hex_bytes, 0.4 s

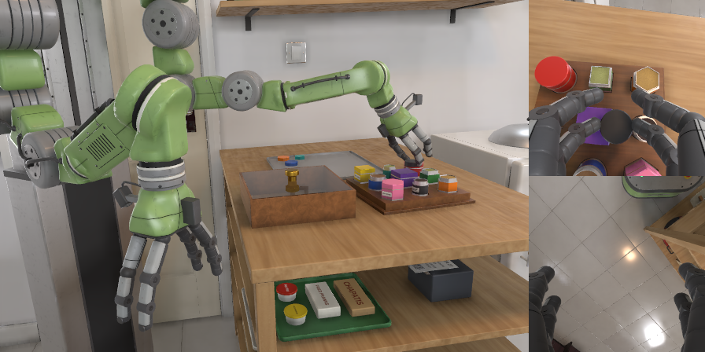R -138 299 519, 0 100 0, 49 0 87, 126, tips 18 -74 147, 18 74 147, -18 74 147, -18 -74 147. L 386 261 1074, 55 82 17, 28 1 -96, 28, tips 18 22 147, 18 -22 146, -18 -25 147, -18 25 147. Base. Camera 1226, -1 27 96, 100 4 0

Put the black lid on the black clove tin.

7FE7FB8028008008000008008008008008008008008008008008008007559E78707EC804807C6680080080080080080080080D8008007E87F4800800800
